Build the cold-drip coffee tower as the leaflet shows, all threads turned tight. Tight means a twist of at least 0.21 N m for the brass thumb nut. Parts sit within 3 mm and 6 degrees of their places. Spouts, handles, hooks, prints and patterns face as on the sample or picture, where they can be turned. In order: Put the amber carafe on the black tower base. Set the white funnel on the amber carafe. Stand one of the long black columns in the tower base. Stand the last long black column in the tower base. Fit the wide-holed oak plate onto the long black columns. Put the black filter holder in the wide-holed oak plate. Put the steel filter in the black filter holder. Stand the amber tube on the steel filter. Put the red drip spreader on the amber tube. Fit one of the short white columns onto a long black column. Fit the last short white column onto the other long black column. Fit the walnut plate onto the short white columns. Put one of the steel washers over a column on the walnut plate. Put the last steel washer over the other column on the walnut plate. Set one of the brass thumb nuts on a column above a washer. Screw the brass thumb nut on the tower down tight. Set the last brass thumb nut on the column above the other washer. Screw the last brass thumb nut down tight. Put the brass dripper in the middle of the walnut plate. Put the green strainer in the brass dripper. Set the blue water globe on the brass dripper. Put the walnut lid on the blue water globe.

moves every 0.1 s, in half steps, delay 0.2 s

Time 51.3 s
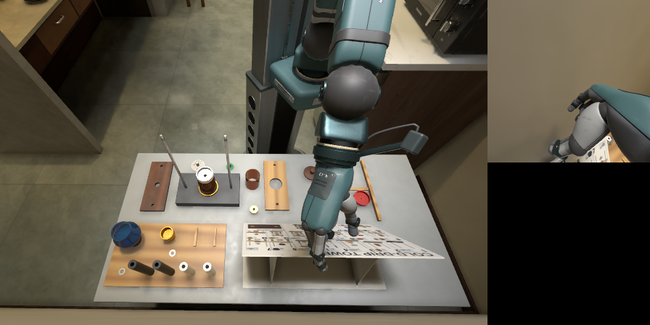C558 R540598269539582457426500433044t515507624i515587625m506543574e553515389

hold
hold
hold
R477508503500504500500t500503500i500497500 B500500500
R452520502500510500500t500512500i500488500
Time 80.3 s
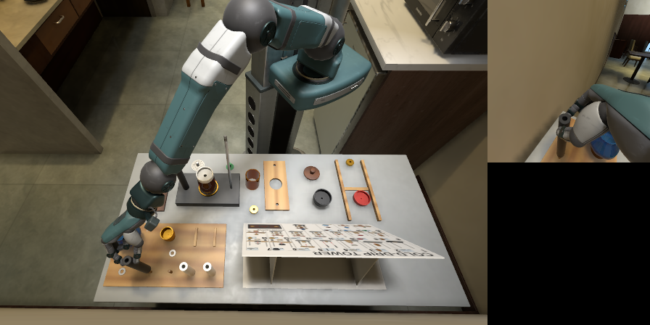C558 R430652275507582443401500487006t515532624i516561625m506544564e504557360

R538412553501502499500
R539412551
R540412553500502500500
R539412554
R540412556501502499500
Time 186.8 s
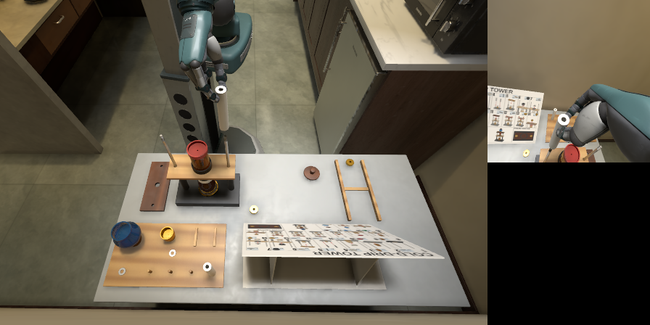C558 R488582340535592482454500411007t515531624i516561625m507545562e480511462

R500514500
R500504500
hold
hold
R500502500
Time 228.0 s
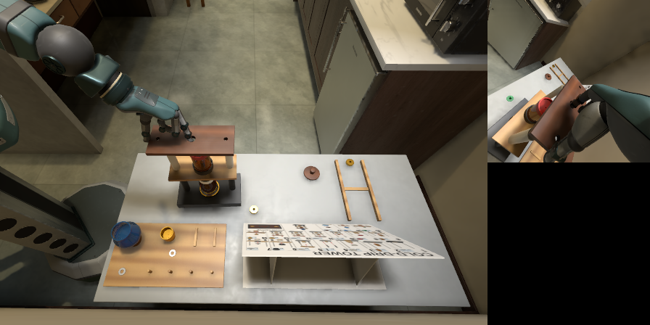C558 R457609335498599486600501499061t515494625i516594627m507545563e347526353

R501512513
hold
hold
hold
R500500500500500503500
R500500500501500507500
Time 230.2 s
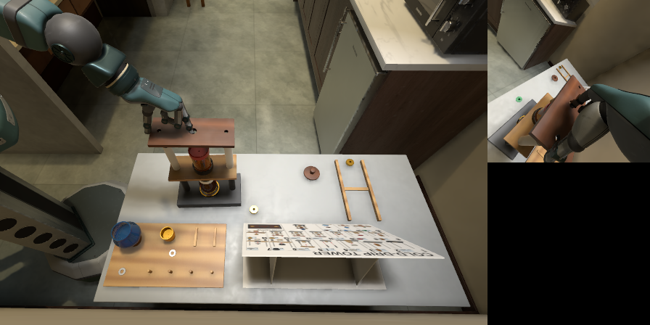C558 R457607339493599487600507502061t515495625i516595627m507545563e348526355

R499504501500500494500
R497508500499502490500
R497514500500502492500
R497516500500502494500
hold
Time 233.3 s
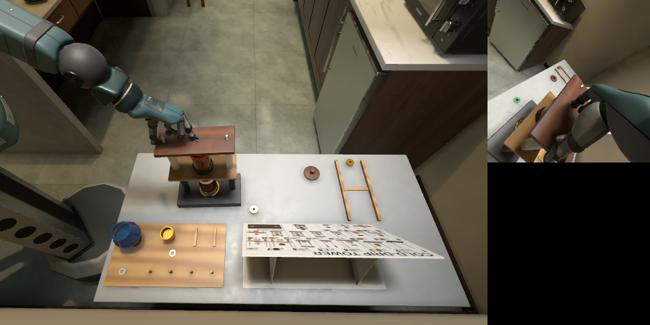C558 R457619339500599487600500501061t515494625i514594627m507545563e350527355

hold
Rt501523503i502480502
Rt500509501i500491501
Rt500499500i499500500
Ri499500500
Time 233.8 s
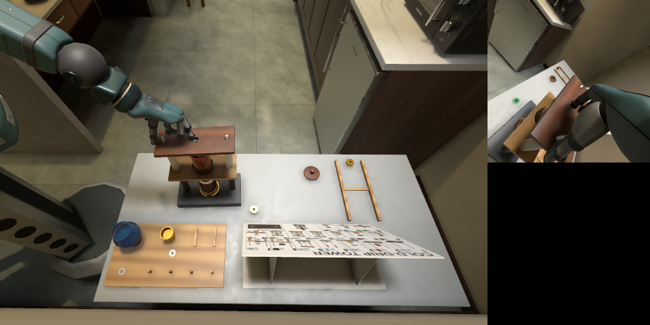C558 R457619339501599487600499501061t515494625i515595627m507545563e349527355

hold
hold
hold
R500484500500500503500
R499468499i500498500
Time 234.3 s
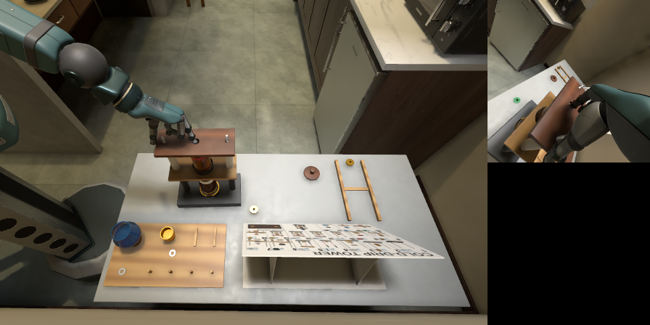C558 R457619339500599487600500501064t515491624i514596626m507545563e349527355

R499460499
R499464499i500503499m500499505
R500478500i501506499m500499506
Ri501506499m500500506
Rm500500506
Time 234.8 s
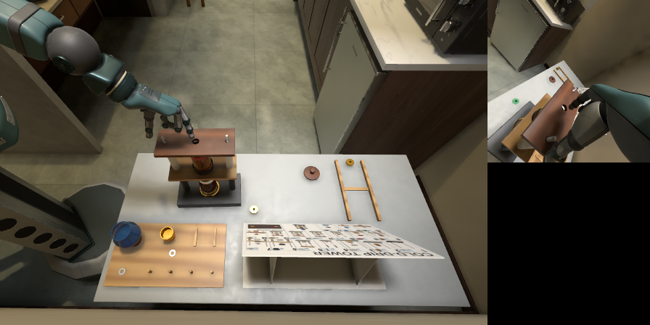C558 R456611339499599487600501501063t515492624i514596626m507545565e347526355

Rm500499505
Ri500501500
Rt500499500i500501500
Rt500498499i500503499
Rt500496499i500504499m500500501
Rt500496499i500504499
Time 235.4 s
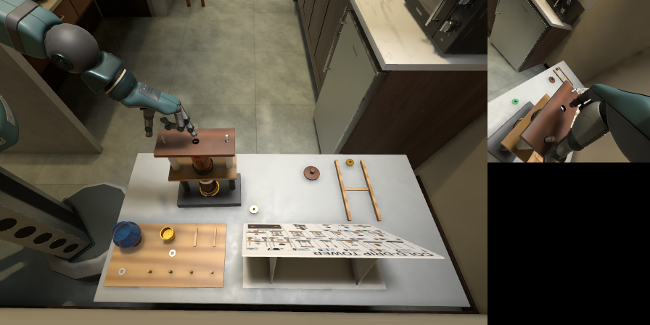C558 R456611339499599487600501501064t515493624i515600625m507543573e347525355

Ri500503499
hold
hold
hold
R492500480501506499500t500505502i500495502
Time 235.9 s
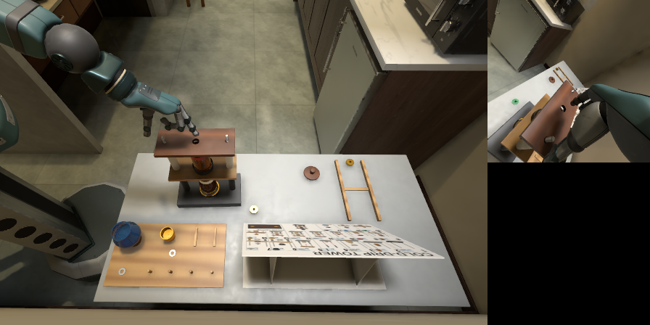C558 R456611339499599487600501501072t515488623i515606624m507543574e347525355

R483502457503512494500t500512502i500489502
R475512435504520490500t500511501i500489501
R467524420504526487500t500512500i500488497
R463544416504526490500i500490492
R463560419504524493500i500486483
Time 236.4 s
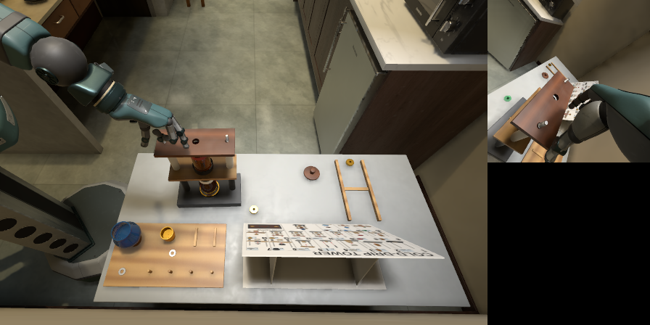C558 R453613330503599489600496491057t515497625i515594626m507543574e345524353

R467574423503520497500t500501497i501488485
R470582429503518500500t500505494i501490490
R472588435503518500500t500510486i501492497
R474590439504516499500t501511484i501495500
R477592442501516499500t501509487i501496500
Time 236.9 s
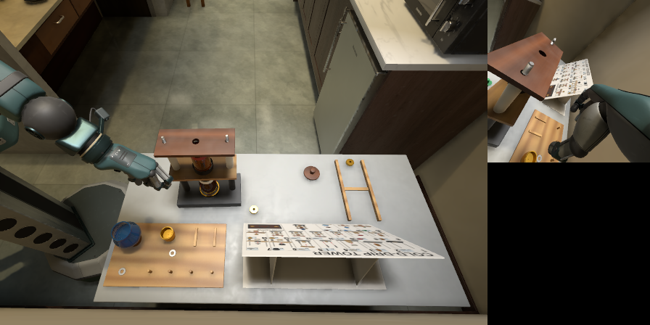C558 R445630311505600492596493471037t516507622i516575608m507543574e346527346

R478594443503514500500t501509494
R484596446503514500500t499499502i500497499
R489598449503514500500t500504499i501494498m500500498
R496600453504512501500t500503499i499500500m499500500
R502600456504510501500t500504496i500498499
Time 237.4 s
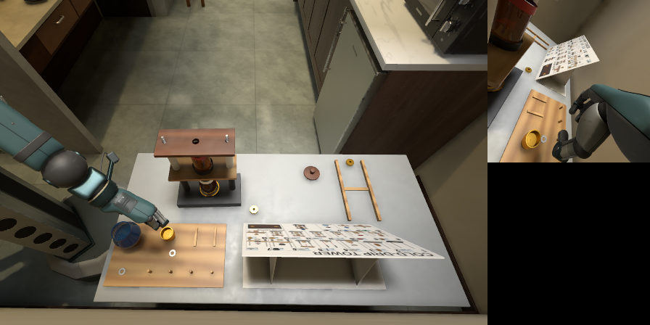C558 R440655297504600495591494458022t516519609i517569607m507543574e355537336

R507600462504508501500t500502499i499504501m500500501
R512598466503508500500
R514578475
R512554483500502500500t501500500
R506526492
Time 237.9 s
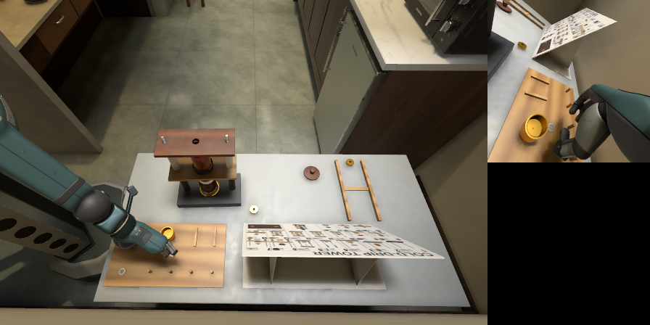C558 R441681287502600498587497451019t516523606i517570608m506543574e366556326

hold
R500500500
hold
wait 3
R503514500
R507530501
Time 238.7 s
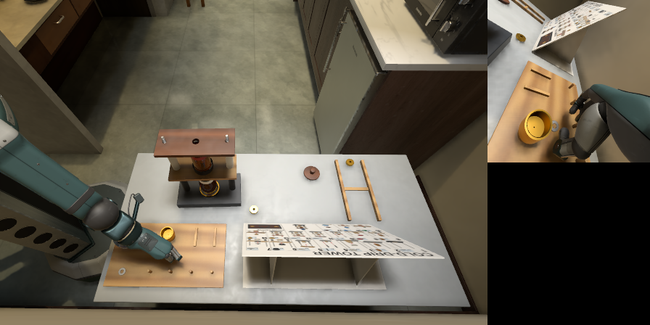C558 R443686285502600498587497451019t517523606i517571608m506543574e369563323

R506538503
R504536501
R500528500
R500520500
R500514500
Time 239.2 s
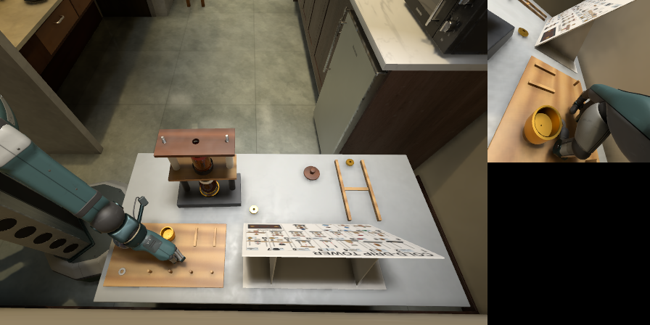C558 R444692285502600498587497451019t517523606i517571608m506543574e371569323

R499510501
R499506501
hold
R500504500500500500500
Rt500500501
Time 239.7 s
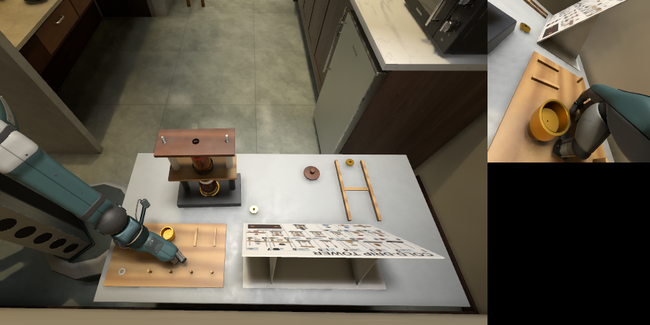C558 R444696285503600498587497451019t517523606i517571608m506543574e372572322

Rt500505501i500495500
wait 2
Ri501495500
Ri501495500
Rt501502500i501495500
Rt501503500i501495500
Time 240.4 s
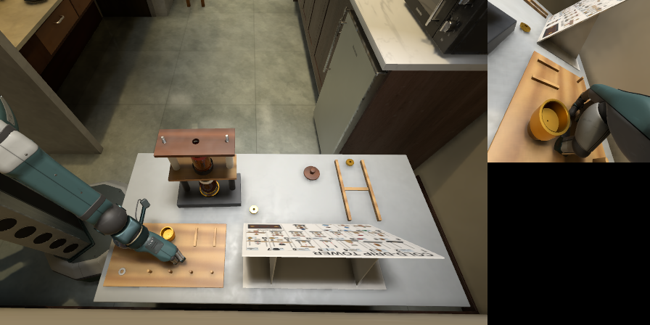C558 R444696286502600498587497451012t517527606i518565608m506543574e372572322

Rt501504500i500495500
Rt500501500i499500500
Rt500502499i500498499m500500499
Rt501503498i501497498m500500497
hold
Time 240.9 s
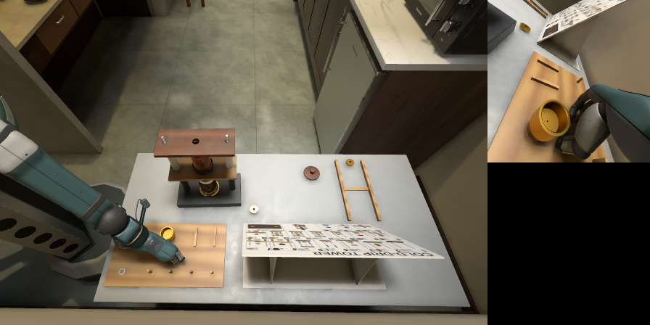C558 R444696285503600498587497451008t517529607i518561608m506543574e372572322

Ri501495498m500500497
Rm500500497
hold
R500502500t500502499m500500497
R500498500
R500492500m500500497
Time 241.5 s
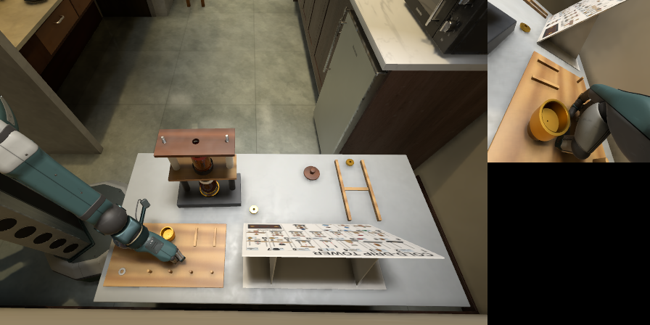C558 R444696285503600498587497451008t518530606i518562608m507544569e372572322

R500488500
R500482500
R500470500t499502498m500501498
R501450501
R504422504
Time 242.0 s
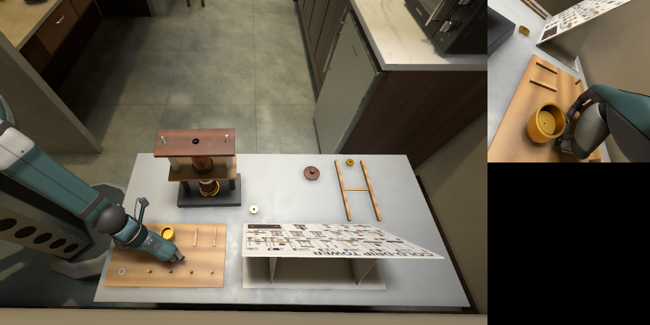C558 R444693286503600498587497451008t518530607i518561608m507544566e371570323

R510400510500498500500
R515390516500496500500
R520390523500494500500
R525392529500494500500
R532394536501492501500
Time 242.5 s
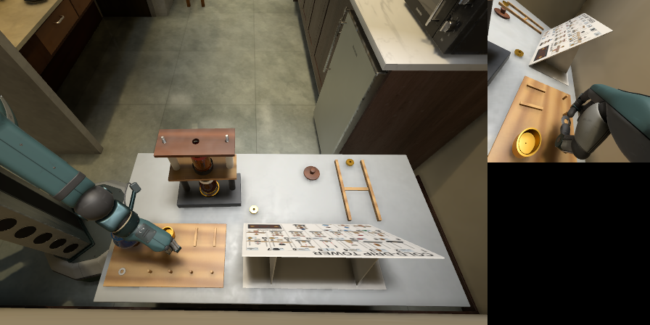C558 R446670288503600498588496452008t518530607i518561608m507545564e366555327

R539400543501490501500
R545404549500490500500
R549410556500488500500
R553414560500488500500
R557422564500486500500
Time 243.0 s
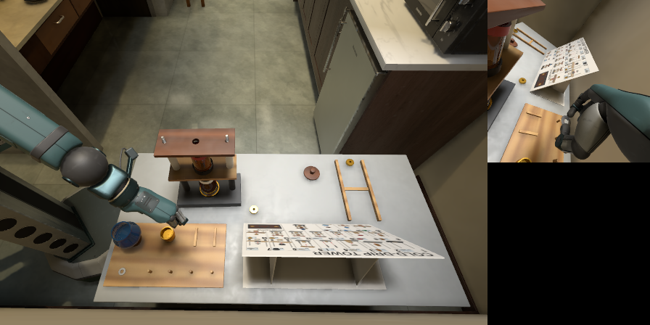C558 R457641300503600499592497461008t518530607i518561608m507545564e360541337

R560426567500486500500
R560428570500486500500
R561430571500486500500
R563434573500486500500
R564438574500488500500
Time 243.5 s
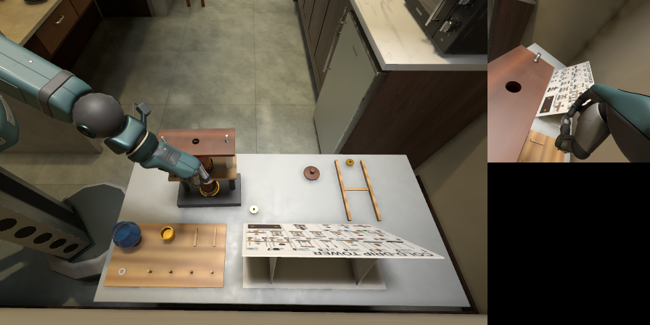C558 R470624315503600499596497471008t518530607i518561608m507545564e361539343

R566450579500486500500
R564462580500486500500
R554482570501490499500
R538496553501492499500
R518500530
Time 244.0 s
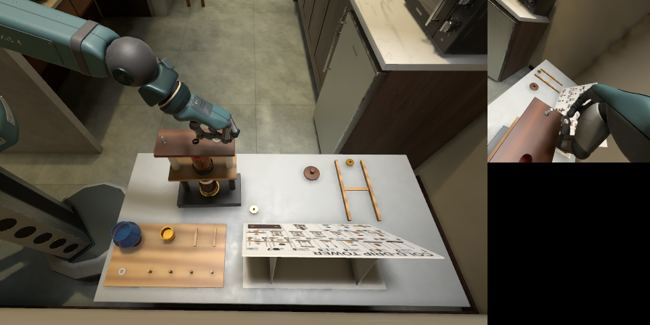C558 R486610334502600499599497483008t518530607i518561608m507545564e368546350

R506500511
hold
hold
hold
hold
R500500500
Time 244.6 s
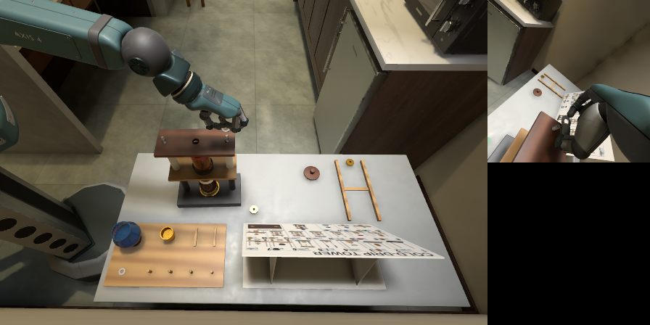C558 R490610339503600500599497486008t518530607i518561608m507545564e372551352

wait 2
R499512499
R499522499
R500524497
R501518499
R500512500
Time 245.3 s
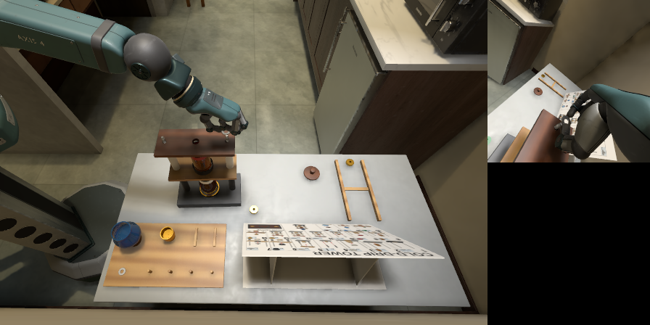C558 R490613339503600500599497486008t518530607i518561608m507545564e372551352

hold
hold
hold
R499504499
R499508499
R500508500
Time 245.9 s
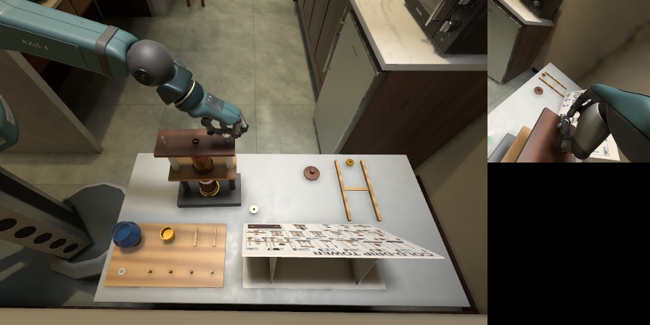C558 R490615339503600500599497486008t518530607i518561608m507545564e372552352

R500508500
hold
hold
hold
R499506501
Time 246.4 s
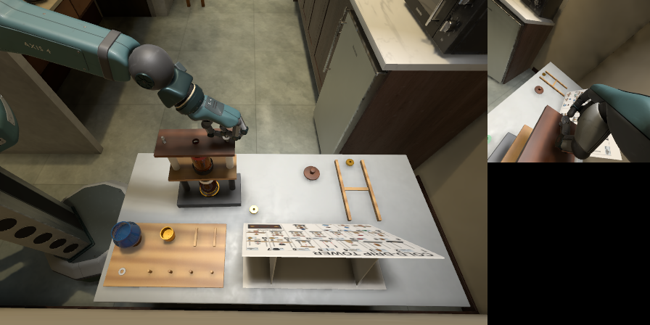C558 R490617339503600500599497486008t518530607i518561608m507545564e373552352

R499510501
R499514501
R500514500
R500514500
R500512500
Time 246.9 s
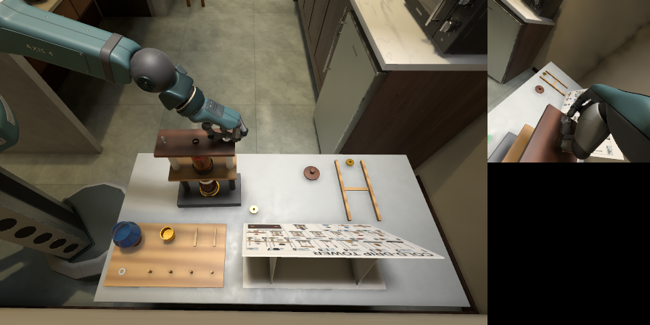C558 R490619339503600500599497486008t518530607i518562608m507545564e373552352

hold
hold
hold
Rt499501499i500497499
R500498500t501500500i500499500
Rt500498500i500502500
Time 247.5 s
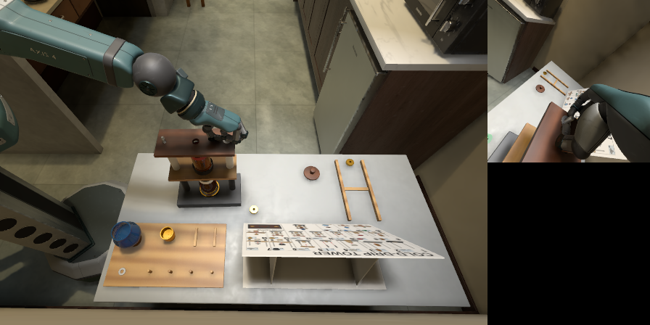C558 R490621339503600500599497486008t518530607i518562608m507545564e373553352

Rt500495501i500505500
Rt499492501i499510499m500499503
Rt499495500i499508499m500499506
Rm500499507
R499496501m500500506
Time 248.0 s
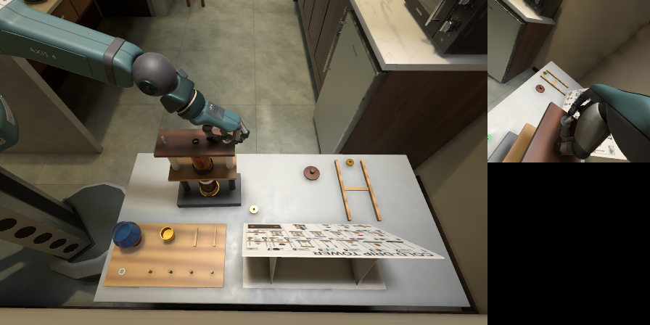C558 R490621339503600500599497486017t517524607i518568608m507544566e373553352

R499478501m500500504
R499458499m500500503
R497448497i500499500
R493450493500502500500
R480450477500504500500
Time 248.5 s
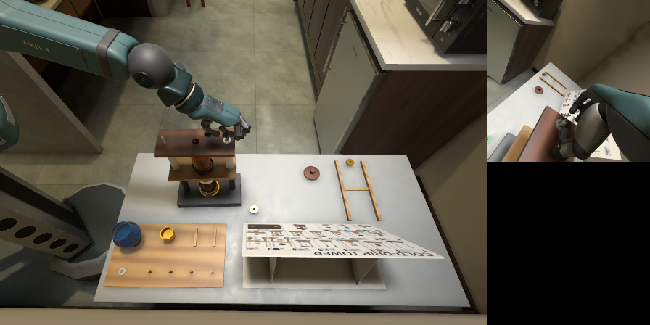C558 R490615339503600500599497486019t517523607i517571607m507543573e372551352

R464454460500506500500
R448470444500510500500
R438494437500512500500
R433520431500512500500
R430540429499514501500
